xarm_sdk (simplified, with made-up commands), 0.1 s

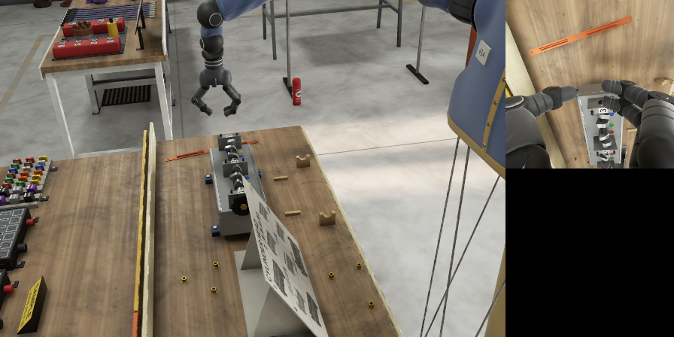R 735 -705 208, 0 1 -100, -98 21 0, 39, tips 0 -32 159, 15 27 160, -15 32 161. Base. Camera 873 1090 1081, -12 -84 -52, -98 17 -5
arm.set_servo_cartesian([734.7, -705.1, 208.3, -180.0, 0.6, -101.9])
arm.set_gripper_position(220)
arm.move_thumb(0.0, -32.5, 158.9)
arm.move_index(15.2, 27.3, 160.2)
arm.move_middle(-15.2, 31.5, 160.5)
base.move(0.0, 0.0, 0.0)

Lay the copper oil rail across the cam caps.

arm.set_servo_cartesian([748.9, -753.7, 199.3, -180.0, 0.0, -119.5])
arm.set_gripper_position(195)
arm.move_thumb(0.0, -29.6, 158.6)
arm.move_index(15.2, 25.2, 160.2)
arm.move_middle(-15.2, 27.7, 159.8)
